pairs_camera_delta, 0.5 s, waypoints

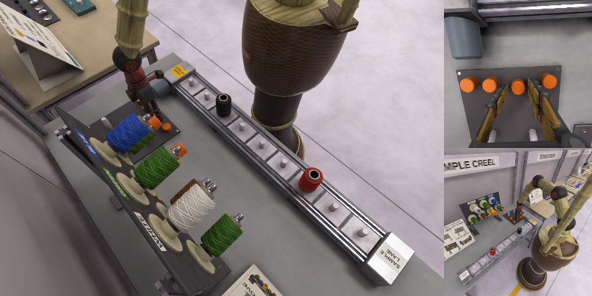R -272 -127 994, 3 50 87, 66 64 -39, 48. Base. Camera 820, -2 -50 -86

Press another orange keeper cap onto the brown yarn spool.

position x=+0 y=+4 z=+7 rotation rx=-0.1 ry=-0.1 rz=+0.1 grip=-31 | base forward=+0 left=+0 turn_left=+0.0
